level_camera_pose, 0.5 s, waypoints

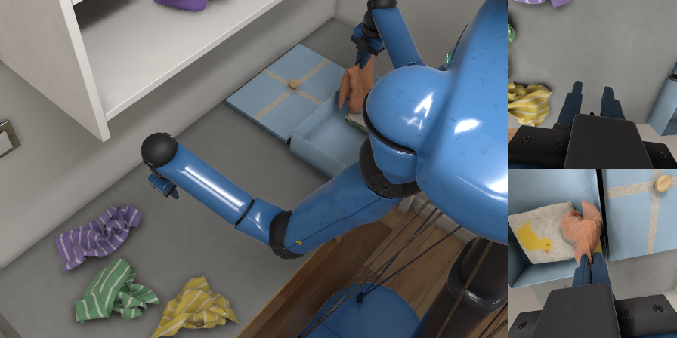R 348 1126 1295, -7 100 7, -76 -10 64, 6. L -168 1081 780, 6 96 28, 62 -26 74, 30. Base. Camera 1333, 1 79 61, 100 -1 0
R587782574493600507424490564006 L458770445506596528562474574030 B500500500

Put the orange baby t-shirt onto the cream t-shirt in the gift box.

R613803552501600500424501564001
